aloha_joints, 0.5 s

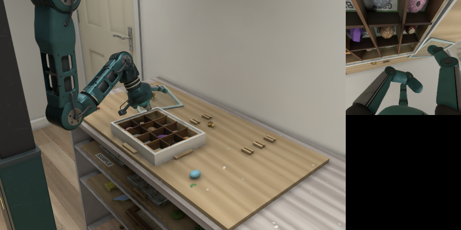R joints -16 -11 129 -22 -104 -48, 410 72 130, 60 30 -74, 25 81 54, 104, tips 0 28 101, 60 35 155, -73 42 154. Torso joints 792. Base. Camera -257 -938 694, 54 71 -45, 79 -61 -1
[-0.275, -0.190, 2.256, -0.376, -1.823, -0.829, 0.70, 0.000, 0.028, 0.101, 0.060, 0.035, 0.155, -0.073, 0.042, 0.154, 0.792, 0.000, 0.000, 0.000]

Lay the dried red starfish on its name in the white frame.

[-0.376, -0.188, 2.248, -0.180, -1.882, -0.372, 0.61, 0.000, 0.029, 0.103, 0.050, 0.028, 0.154, -0.064, 0.037, 0.155, 0.792, 0.000, 0.000, 0.000]
